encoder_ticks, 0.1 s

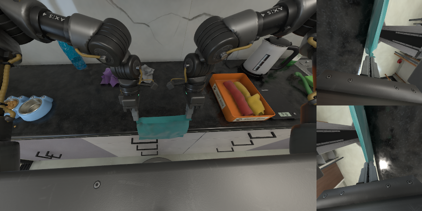R joints 114 23 -108 129 -63 33 107, 334 -146 120, -36 0 -93, 93 0 -36, 3. L joints 111 14 -103 122 -64 33 111, 335 79 120, -36 0 -93, -93 1 36, 2. Torso joints 687. Base. Head -3 56. Camera 121 -4 521, 56 -3 -83, -5 -100 0
3349,2311,817,3511,1326,2420,3263,3,3314,2203,873,3439,1318,2424,3313,2,687,0,0,2048,2013,2686

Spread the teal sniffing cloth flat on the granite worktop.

3334,2299,788,3449,1311,2399,3198,5,3303,2193,838,3378,1306,2407,3245,0,687,0,0,2048,2013,2686
